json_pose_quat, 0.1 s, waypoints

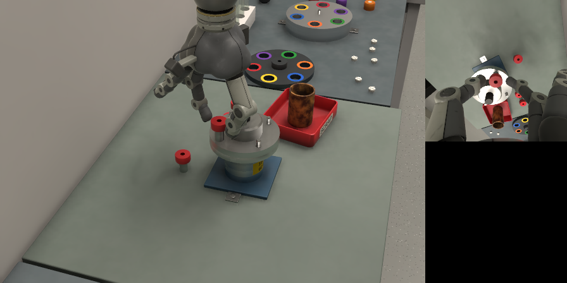R 582 -60 146, 0 0 -100, 87 -49 0, 42, tips 0 -34 176, 30 123 159, 0 32 178, -30 125 157. Camera 325 706 711, 26 -75 -61, -95 -31 -2
{"arm": {"position": [0.582, -0.060, 0.146], "rotation": [0.001, 0.865, 0.503, 0.000], "gripper": 0.042, "thumb": [0.000, -0.034, 0.176], "index": [0.030, 0.123, 0.159], "middle": [0.000, 0.032, 0.178], "ring": [-0.030, 0.125, 0.157]}}

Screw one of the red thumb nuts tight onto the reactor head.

{"arm": {"position": [0.582, -0.060, 0.147], "rotation": [0.000, 0.867, 0.498, -0.001], "gripper": 0.040, "thumb": [0.000, -0.032, 0.176], "index": [0.030, 0.125, 0.156], "middle": [0.000, 0.030, 0.178]}}
